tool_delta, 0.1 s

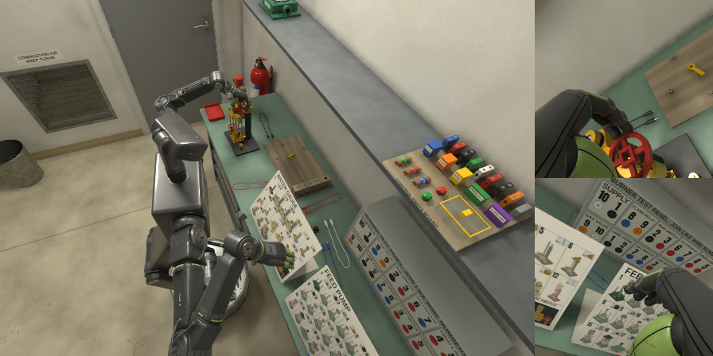R 53 908 344, 0 100 -1, 98 0 19, 96, tips 15 -12 123, 21 106 124, 4 106 125, -13 107 122, -28 104 102. L -100 969 1178, -1 100 0, -89 -1 -45, 48, tips 15 -14 124, 24 -76 125, 6 -78 125, -10 -43 56, -22 -42 51. Base. Camera 2114, 3 80 60, 100 -4 0

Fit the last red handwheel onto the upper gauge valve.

R500500500t500500500 L500501502500500501486t501481497i499509498m500509497r500501500l500500500 B500500500
